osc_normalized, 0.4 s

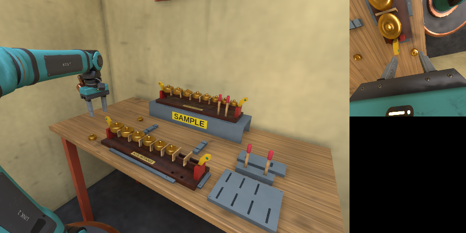R 292 308 151, 0 -1 -100, -91 -41 0, 56. Base. Camera 180 -533 479, 48 78 -41, 85 -52 1

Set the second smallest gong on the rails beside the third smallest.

[-0.155, 0.144, -0.446, 0.005, 0.001, 0.000, -0.03, 0.000, 0.000, 0.000]
